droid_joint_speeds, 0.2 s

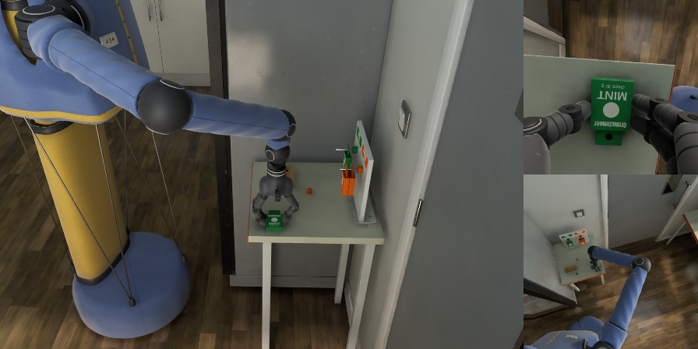R joints 88 30 -116 95 -65 -4 -42, 752 -159 25, -1 -2 -100, -96 -29 1, 50, tips 0 -36 177, 15 36 178, -15 36 178. Torso joints 807. Base. Camera 1073 -1338 1073, -24 78 -58, 95 30 0

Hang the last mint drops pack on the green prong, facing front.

[0.04, 0.03, 0.03, 0.06, -0.02, -0.02, 0.07, 0.77, 0.000, 0.008, -0.001, 0.000, -0.006, -0.001, 0.000, -0.006, -0.001, 0.002, 0.000, 0.000, 0.00]
